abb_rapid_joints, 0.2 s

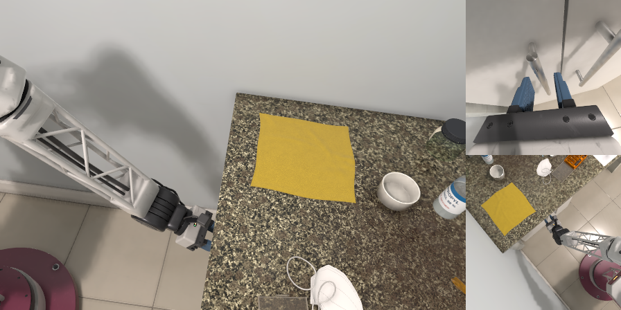R joints -19 -5 90 70 -142 40 163, 777 179 614, 87 -12 -47, -14 -99 0, 37. Camera 793 -190 1459, -1 61 -79, 99 12 7
MoveAbsJ [-18.8,-5.2,89.6,69.8,-142.0,39.9,162.6], vmax, fine, tool0;
g_MoveTo 37.1;

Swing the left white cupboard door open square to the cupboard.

MoveAbsJ [-17.9,0.0,85.3,70.2,-144.0,40.7,164.3], vmax, fine, tool0;
